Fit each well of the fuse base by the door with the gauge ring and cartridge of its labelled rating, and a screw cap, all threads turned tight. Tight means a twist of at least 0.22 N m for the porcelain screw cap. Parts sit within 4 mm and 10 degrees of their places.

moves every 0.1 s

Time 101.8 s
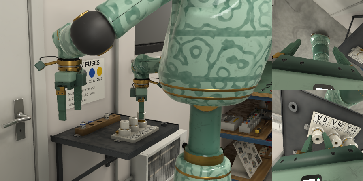C512 R506609619500600500489500401034e576545603 L453576507500600501519500598110e479514440

R502503501501562500500
R502503501500562500500
R502503501500562500500
R503504501500562500500e484502468
R503504501500562500500e492501482
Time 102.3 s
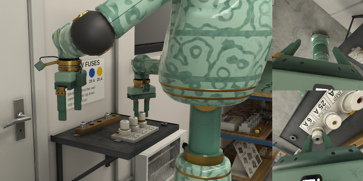C512 R506610619500600500406500466034e568548582 L453576507500600501519499598110e479514440

R503504501500562500500e498500493
R503504501501562500500e501500497
R503504501501559500500e504500502
R503503501501549500500e504500503
R503504501500535500510e503500501
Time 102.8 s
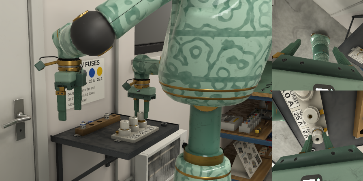C512 R506610619500600500420500560034e567548580 L453576507500600501519499598110e479514440

R503503501500519500509e502500500
R502502501501507500500
hold
hold
hold
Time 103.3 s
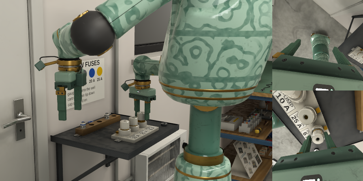C512 R507611619500600500427500569043e568548580 L453576507500600501519500598110e479514440

hold
R500499500500477500500
R499499500500453500500
R499500501500442500500e520496540
R500500500499440500500
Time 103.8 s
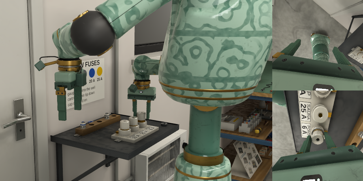C512 R507611619500600501400500510043e573548590 L453576507500600501519499598110e479514440

R500500500499440499500
R499500500499439500500
R499499500499439500500
R500499500500439500500
R500500500500439500500
